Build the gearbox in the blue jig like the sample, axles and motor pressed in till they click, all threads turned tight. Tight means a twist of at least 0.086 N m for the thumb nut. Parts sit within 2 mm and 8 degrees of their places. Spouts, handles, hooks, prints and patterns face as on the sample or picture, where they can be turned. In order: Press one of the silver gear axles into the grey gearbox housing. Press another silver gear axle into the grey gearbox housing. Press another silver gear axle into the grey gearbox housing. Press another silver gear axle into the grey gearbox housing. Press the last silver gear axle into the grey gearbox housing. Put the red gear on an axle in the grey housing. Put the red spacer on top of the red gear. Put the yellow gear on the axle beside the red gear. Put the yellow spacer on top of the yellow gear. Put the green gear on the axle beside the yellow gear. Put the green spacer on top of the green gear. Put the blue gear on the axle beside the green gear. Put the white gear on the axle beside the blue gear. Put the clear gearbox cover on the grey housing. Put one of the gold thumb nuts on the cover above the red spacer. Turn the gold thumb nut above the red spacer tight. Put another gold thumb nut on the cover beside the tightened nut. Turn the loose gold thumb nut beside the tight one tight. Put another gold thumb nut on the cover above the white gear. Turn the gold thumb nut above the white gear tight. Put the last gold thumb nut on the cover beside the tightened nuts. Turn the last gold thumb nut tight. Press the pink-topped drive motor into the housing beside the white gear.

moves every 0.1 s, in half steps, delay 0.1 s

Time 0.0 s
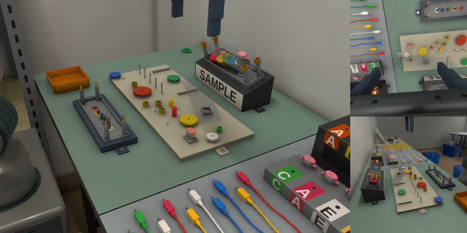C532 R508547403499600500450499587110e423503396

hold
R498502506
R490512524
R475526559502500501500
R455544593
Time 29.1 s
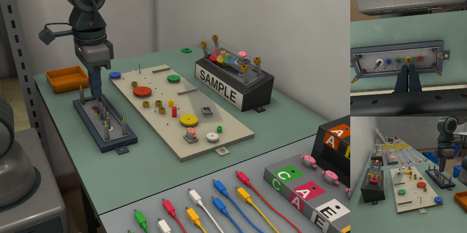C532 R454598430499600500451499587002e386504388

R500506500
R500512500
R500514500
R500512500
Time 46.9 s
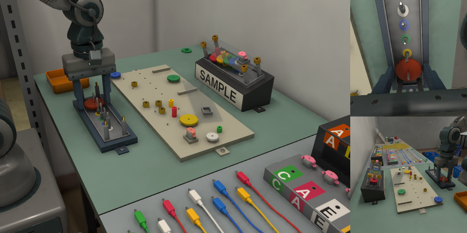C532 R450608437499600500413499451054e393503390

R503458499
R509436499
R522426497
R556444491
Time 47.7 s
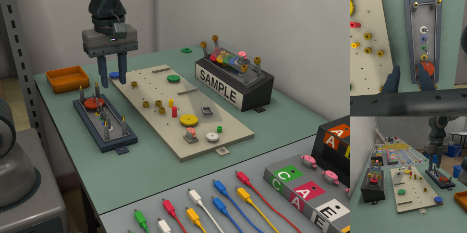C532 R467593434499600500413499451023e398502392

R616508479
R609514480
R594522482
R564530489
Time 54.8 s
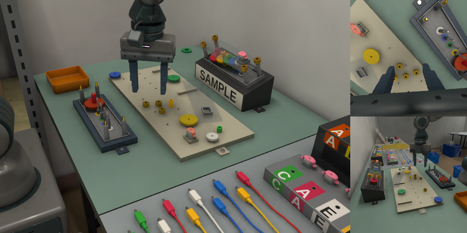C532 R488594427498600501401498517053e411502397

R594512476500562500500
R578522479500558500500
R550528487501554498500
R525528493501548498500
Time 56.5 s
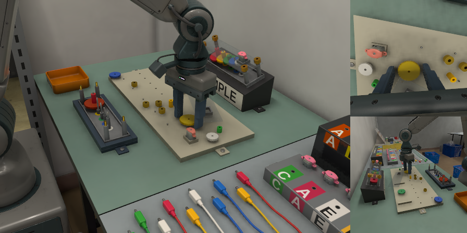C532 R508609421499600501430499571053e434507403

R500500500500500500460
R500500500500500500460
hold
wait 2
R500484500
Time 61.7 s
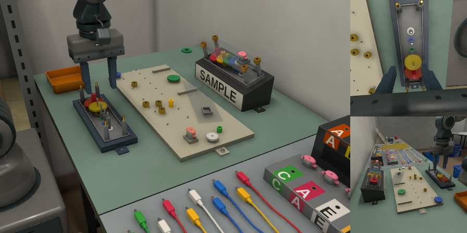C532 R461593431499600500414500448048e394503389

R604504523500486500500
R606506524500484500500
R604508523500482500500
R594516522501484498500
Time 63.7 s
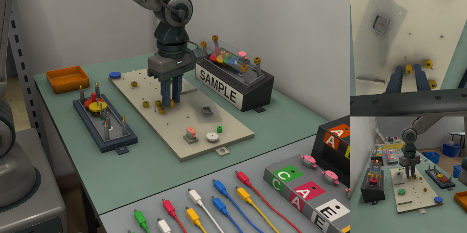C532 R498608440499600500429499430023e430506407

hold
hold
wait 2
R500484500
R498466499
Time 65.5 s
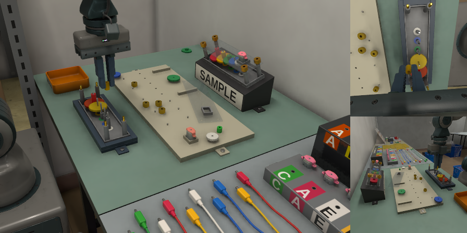C532 R459593431500600500414500449010e389503387

R488516498
hold
hold
hold
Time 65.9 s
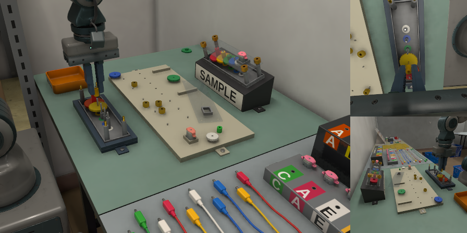C532 R454596430499600500413500450010e387504385

hold
R500504500
R501510498
R501514498
R500512500
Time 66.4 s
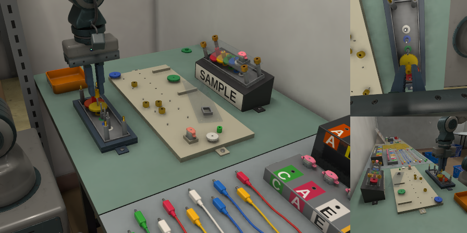C532 R454597430499600500413500450010e387504385

hold
R500502500
hold
hold
R500510500
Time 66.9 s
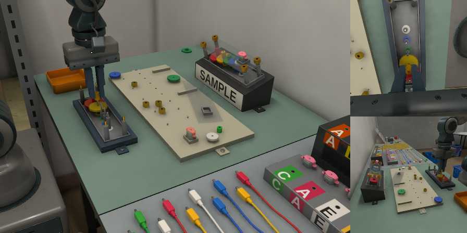C532 R454598430499600500413500450010e388504386

R500520500
R500524500
R500518500
hold
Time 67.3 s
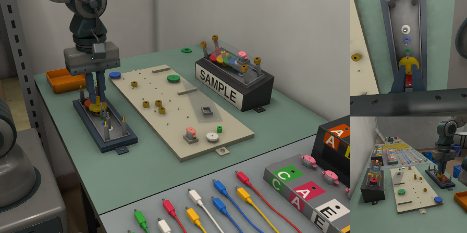C532 R454602430499600500413499450010e389503387

R500504500500500500510
R500500500500500500507
hold
hold
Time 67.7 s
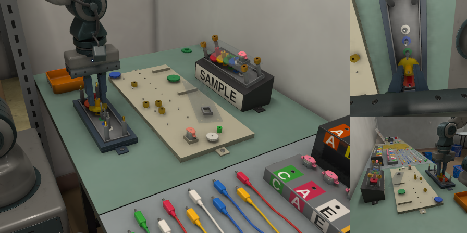C532 R454603430499600500413499450017e390503387

R502498501
R502482501
R503464503
R516452516
R535452536500500500529
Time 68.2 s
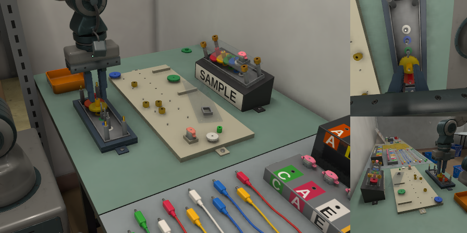C532 R455599430499600500413500450017e389504386

R557470558
R571490573
R579504582
R579506582
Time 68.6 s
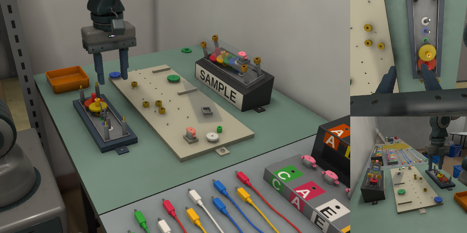C532 R465593441499600500413499450046e400502393

R577504581
R577504581
R579504582
R577506579
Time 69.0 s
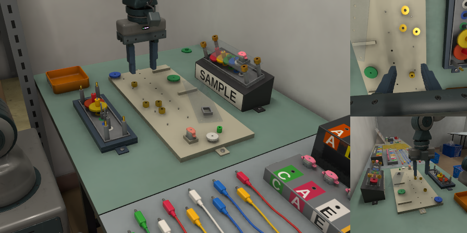C532 R481593458499600500413499450046e419503405

R571514573
R561522564
R543528543
R522530522
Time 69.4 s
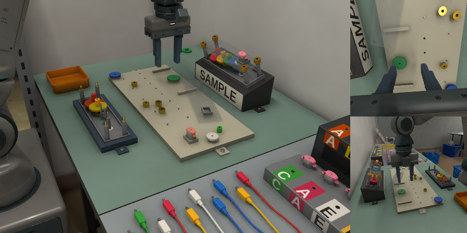C532 R496596474499600499413499450046e436509417

R506518506
hold
R500500500
hold
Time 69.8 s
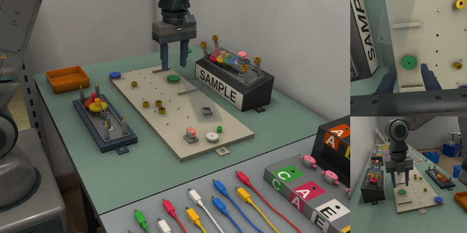C532 R499600477499600500413499450046e439512420

R500504500
R498518499
R498532499
R500540500
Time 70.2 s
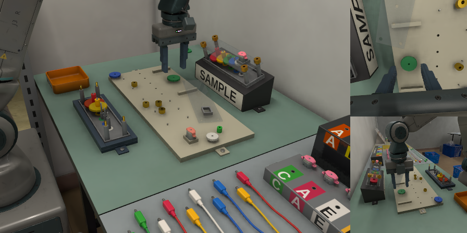C532 R498603477500600500413500450046e439512420

R500536500
R501524498
hold
hold
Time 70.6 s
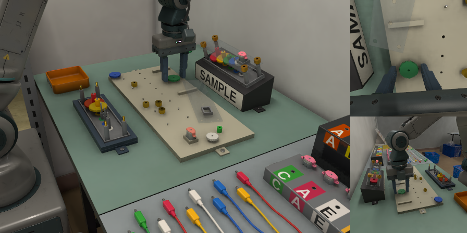C532 R498609477500600500413499450046e441513421

R500500500500500500460
R500500500500500500460
R500500500500500500460
R500500500499500502490
R500500500499500502490
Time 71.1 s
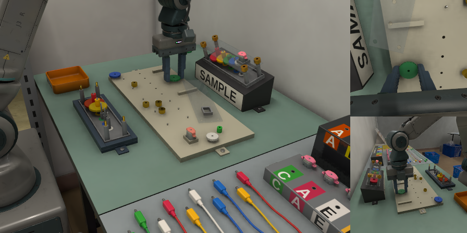C532 R499609476500600500413500450034e442513421

R500500500500500500490
hold
hold
hold
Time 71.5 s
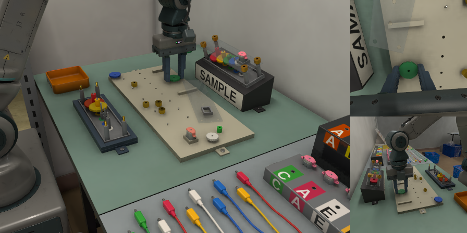C532 R498609477499600500413499450034e442513421

hold
R500480500
R499458497
R491434489
R479424472
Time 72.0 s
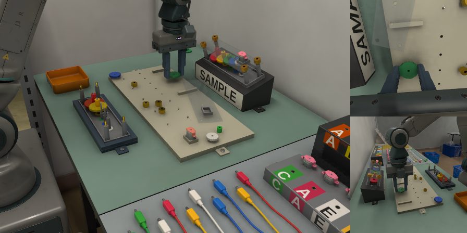C532 R498605476499600500413499450034e440512420

R458440447
R438466423
R428488410
R427496407
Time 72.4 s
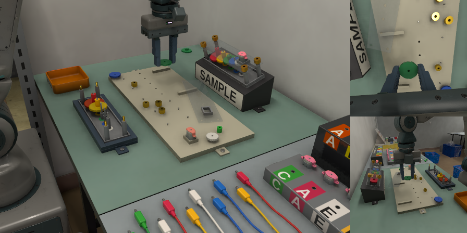C532 R491593466499600500413500450034e429506411

R427500407
R427500407
R427500407
R427500407
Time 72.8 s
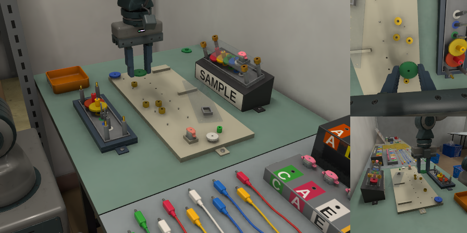C532 R475593447500600500413500450034e410502399

R430502410
R436506418
R455516444
R475522467
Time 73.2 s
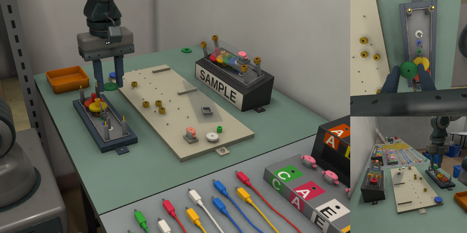C532 R461593429499600501413500450034e390503388

R490518486
hold
hold
hold
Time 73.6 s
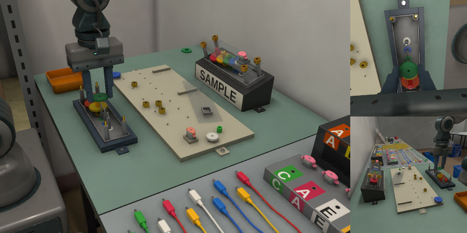C532 R457597424499600500413499450034e387504386

hold
R501506498
R501510498
R501512498
R500510500
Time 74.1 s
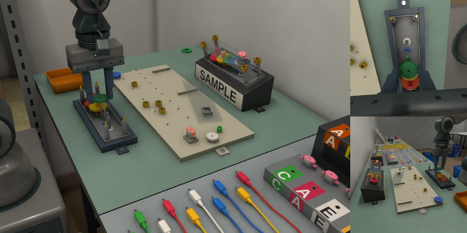C532 R458598424499600500413499450034e387504386

R502508501
hold
R500500500
hold
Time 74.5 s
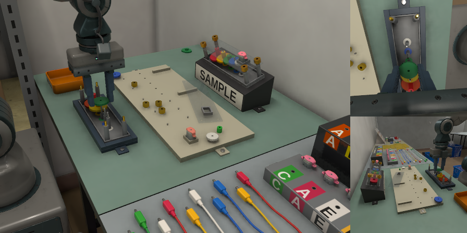C532 R458599424499600500413499450034e388504387

R500502500
R500514500
R500524500
R500526500
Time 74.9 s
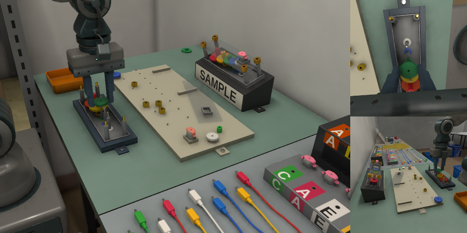C532 R458600424499600500413499450034e388504387

R500522500
R500512500
R500504500500500500510
R500500500500500500508
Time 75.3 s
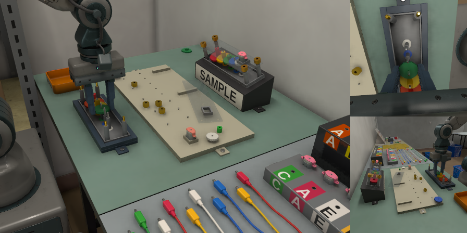C532 R458605424499600500413499450034e391503388

hold
hold
R500498500
R500484500
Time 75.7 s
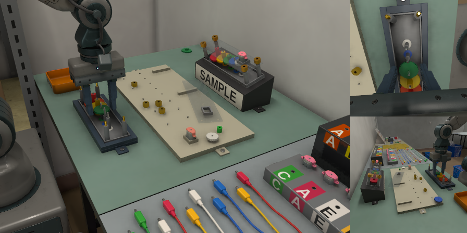C532 R458605424499600500413499450044e391503388

R503466499
R511446497
R527440494500502500500
R560456490500504500500
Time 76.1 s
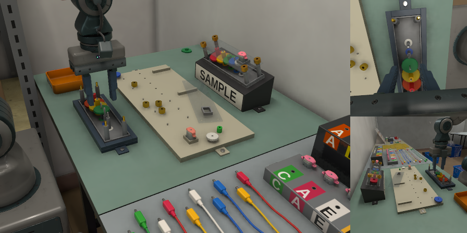C532 R459597424499600500413499450042e388504387

R589482484500506500481
R604498483500508500500
R605504481500510500500
R605504481500512500500
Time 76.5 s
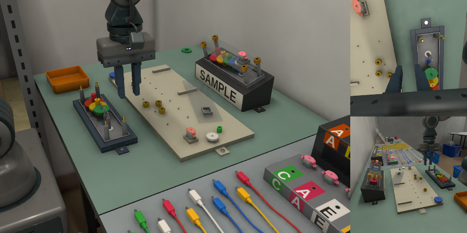C532 R477593421499600500411499455023e399502391

R607504482500512500500
R607504482501512498500
R607504482501512498500
R607504482501512498500
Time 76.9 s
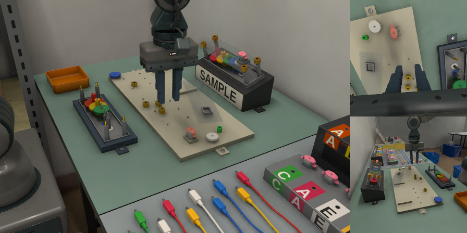C532 R499594418499600501407499462023e418503398

R604506483500510500500
R593514484500510500500
R580522486499510497500
R554528490499510497500
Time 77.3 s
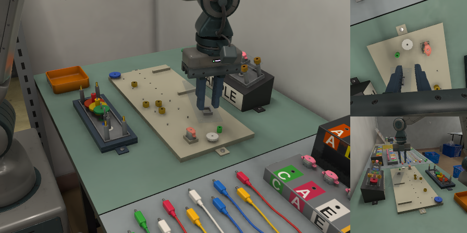C532 R520596414498600501405498470023e437508403

R527528496501508498500
R509518499500506500500
R500506500500502500500
hold
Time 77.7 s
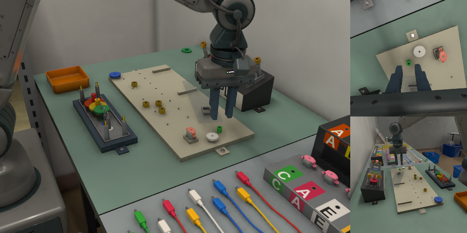C532 R526600413499600500403499475023e444511405

hold
R500500500
hold
R500510500
R500526500
